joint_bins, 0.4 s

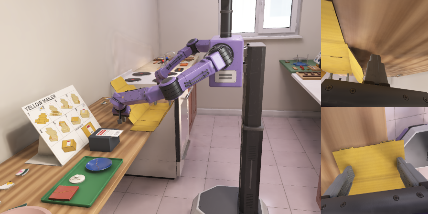R joints 91 50 60 100 -75 -71 -19, 479 -241 855, 0 0 -100, -100 0 0, 93. L joints 60 38 104 63 -52 -64 -63, 621 165 877, 16 -64 -75, 99 9 13, 0. Torso joints 825. Base. Camera 29 1652 1439, 23 -93 -30, -97 -23 -5

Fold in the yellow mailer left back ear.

128 128 128 127 129 128 127 255 120 153 124 176 110 143 148 0 127 128 128 128
